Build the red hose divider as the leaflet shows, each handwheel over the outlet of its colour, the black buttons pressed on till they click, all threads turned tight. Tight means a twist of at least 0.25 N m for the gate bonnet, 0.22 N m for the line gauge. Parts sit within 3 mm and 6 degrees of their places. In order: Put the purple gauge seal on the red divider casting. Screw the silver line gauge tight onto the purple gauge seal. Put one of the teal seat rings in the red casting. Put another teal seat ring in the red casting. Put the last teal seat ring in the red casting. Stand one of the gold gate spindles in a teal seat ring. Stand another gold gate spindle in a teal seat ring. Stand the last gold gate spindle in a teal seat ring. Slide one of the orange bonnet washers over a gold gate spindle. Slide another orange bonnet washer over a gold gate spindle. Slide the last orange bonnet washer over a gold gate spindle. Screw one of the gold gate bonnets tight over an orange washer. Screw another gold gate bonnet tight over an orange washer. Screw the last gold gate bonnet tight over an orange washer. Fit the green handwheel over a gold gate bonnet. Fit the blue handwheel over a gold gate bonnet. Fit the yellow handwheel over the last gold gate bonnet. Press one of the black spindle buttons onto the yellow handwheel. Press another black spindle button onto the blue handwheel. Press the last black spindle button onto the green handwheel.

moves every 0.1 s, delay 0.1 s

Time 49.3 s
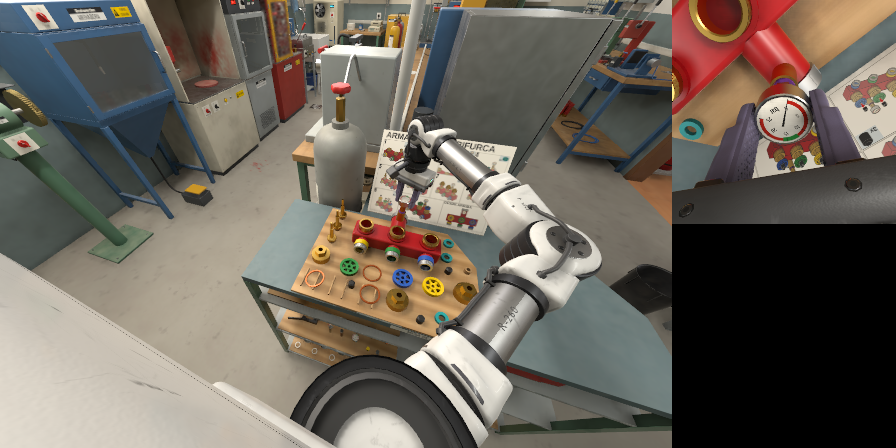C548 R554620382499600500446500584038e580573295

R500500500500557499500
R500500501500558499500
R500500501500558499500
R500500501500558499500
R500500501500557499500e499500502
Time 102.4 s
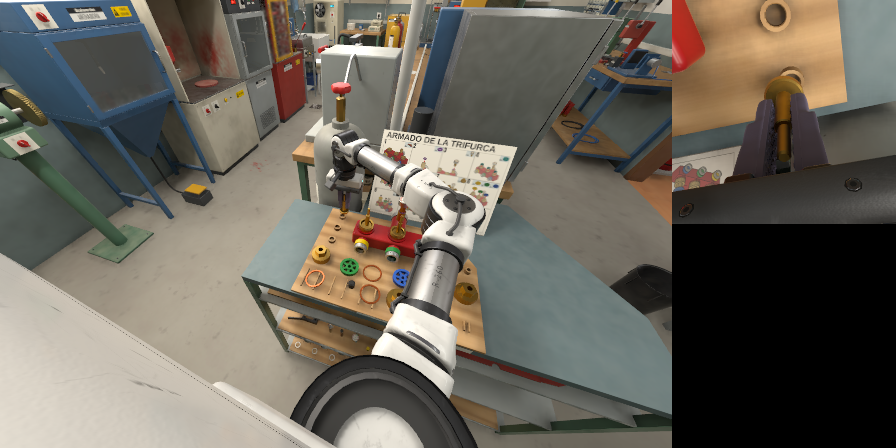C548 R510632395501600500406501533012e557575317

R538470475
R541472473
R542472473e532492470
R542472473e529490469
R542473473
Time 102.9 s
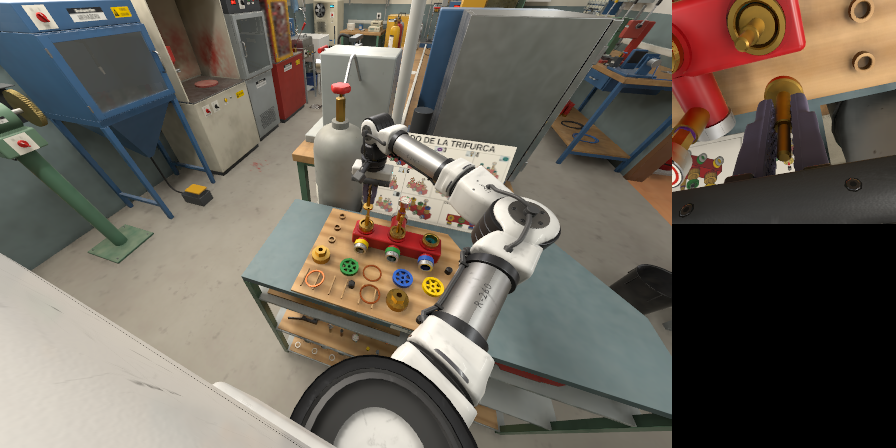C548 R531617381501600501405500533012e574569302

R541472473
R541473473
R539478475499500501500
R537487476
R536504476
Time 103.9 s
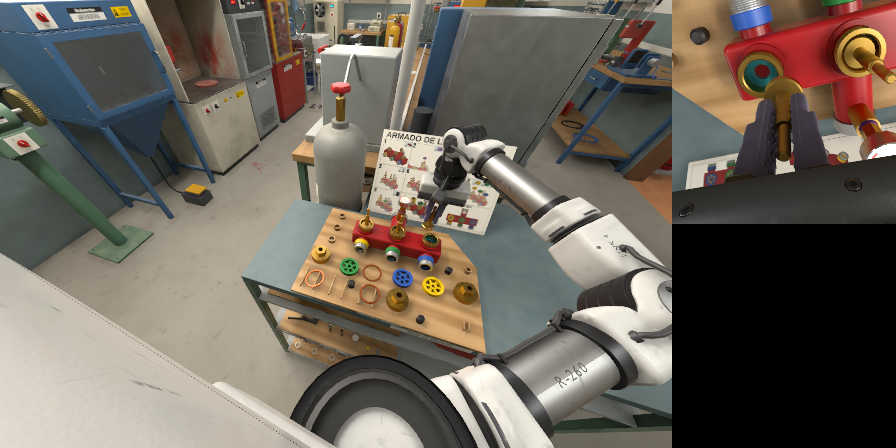C548 R569618356500600500406500533012e593570269

R509507494
hold
hold
hold
R500506500501500500500
R500512500501500499500
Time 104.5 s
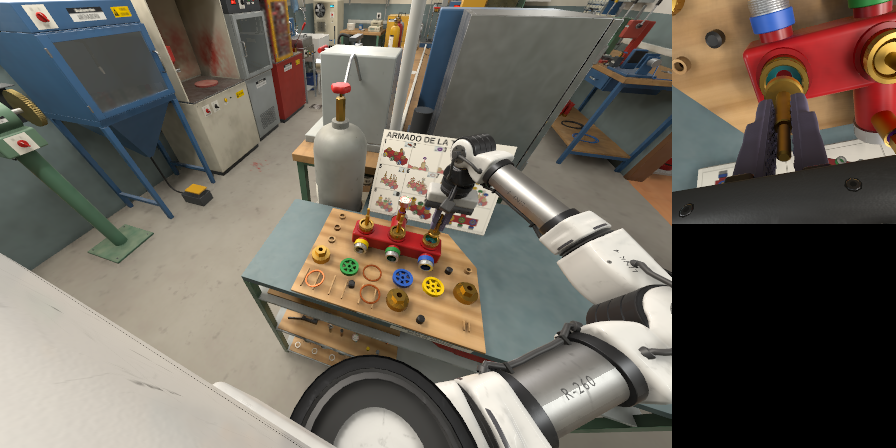C548 R572620355500600500405500533012e594572267

R500515500501500499500
R499514500
R500513500
R500511500500500500510
R500506499
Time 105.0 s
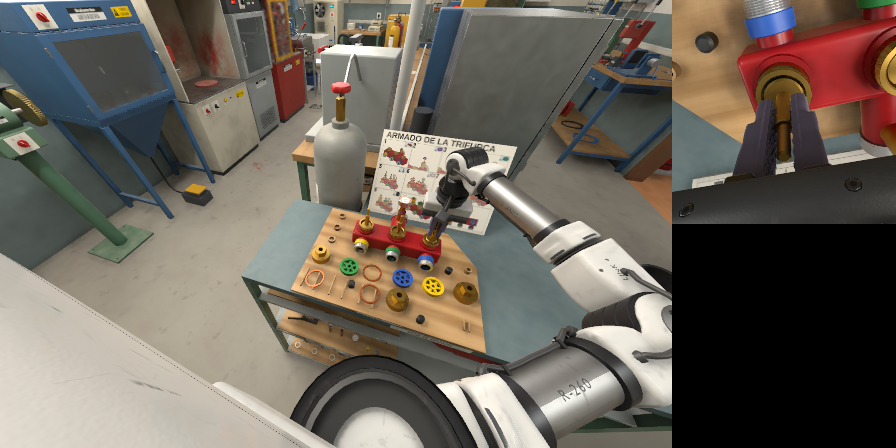C548 R572628355501600501406501533012e594575266

R499502499
R500500500
hold
hold
hold
hold
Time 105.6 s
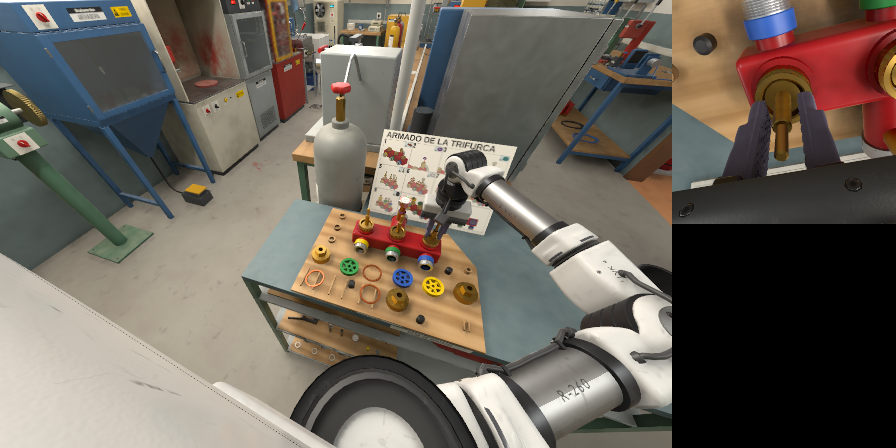C548 R572628355501600501406501533022e594576266

R500492500
R500482500
R500468500
R498461499500502500540
R491469493500509500540
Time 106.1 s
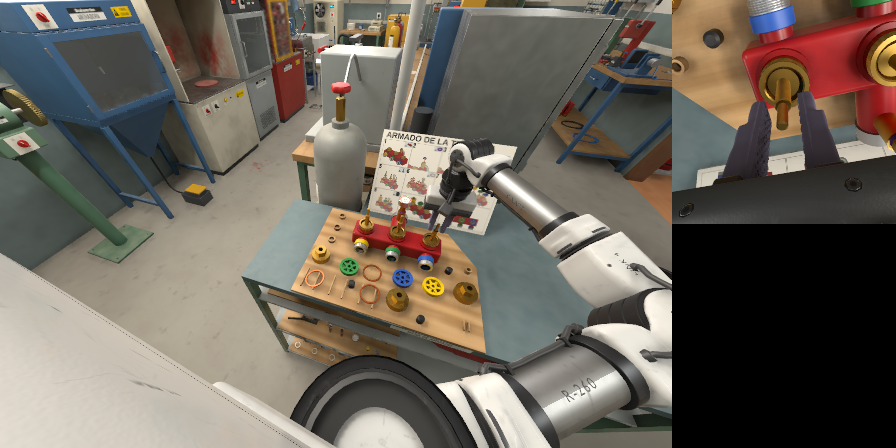C548 R571617355501600501406501534022e593570267

R482485486500517500540
R472505479500526500540
R464518474500533501539
R460526471500537501500e505510487
R460527470500538501500e504509489
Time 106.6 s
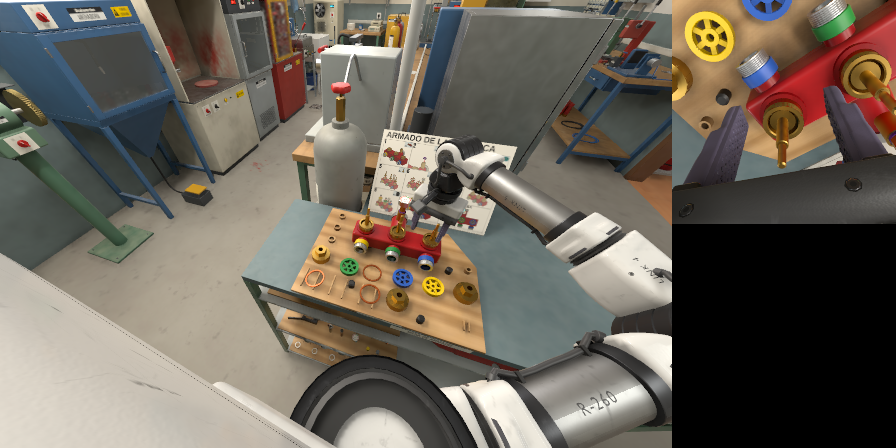C548 R554621342501600501437500578069e595569261

R460527470500538501500
R460527470500538501500
R460527470500538501500
R460526470500538501500
R461525472500536501500
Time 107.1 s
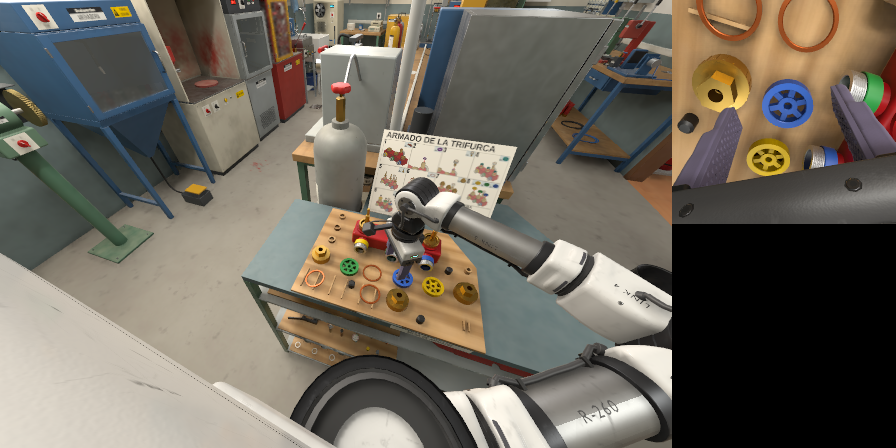C548 R534635326501600501500499600069e595571259

R465523474499533501500
R474518480499525501500
R483511488500517500500
R492505494500508500500
hold
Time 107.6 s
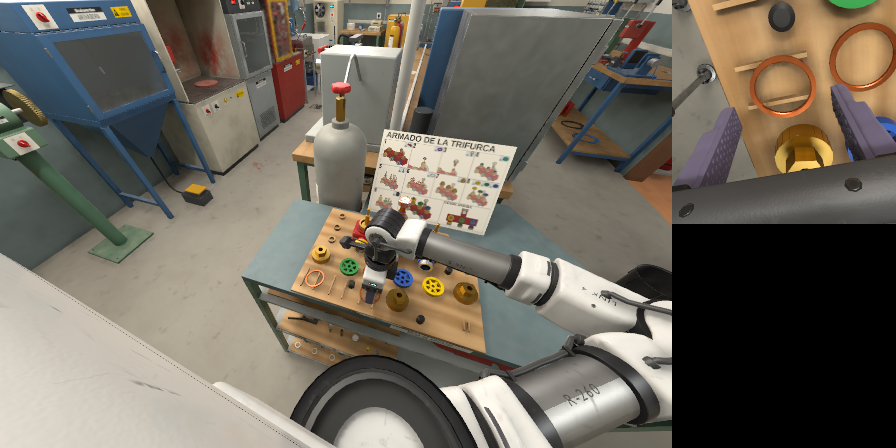C548 R524642319500600500532500595069e595573263

hold
hold
R500506502500505500500
R500513503500509500500
R500518502500507500500
R500519501
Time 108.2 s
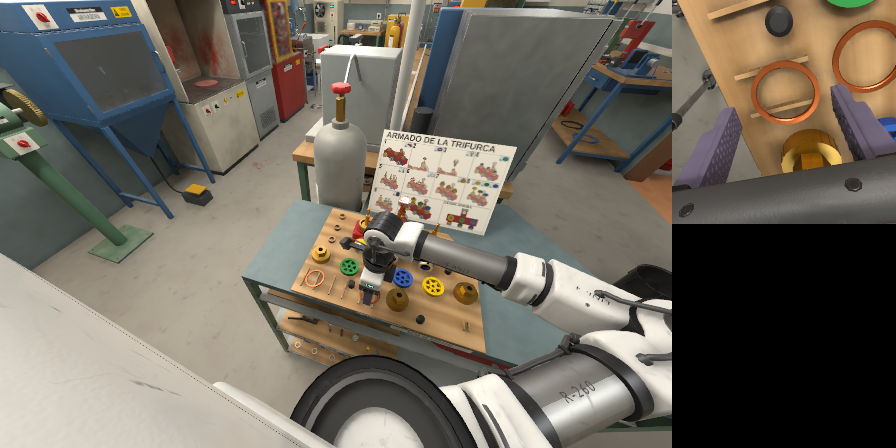C548 R524645319500600500540500592069e595576264

R500512500
hold
R500500500
R500500500500500500484
hold
R500501500
hold
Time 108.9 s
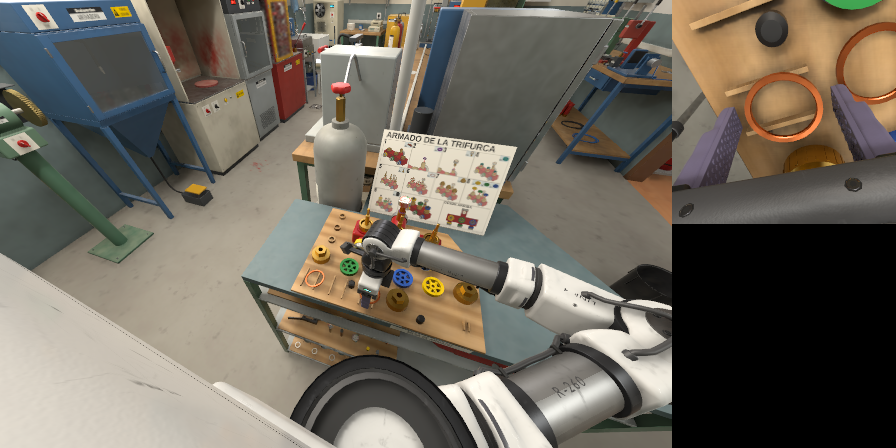C548 R524650319500600500540500591069e595577265

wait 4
R500500500500500500496
hold
hold
R501492501500498500500
R503484505500495500500e499495500
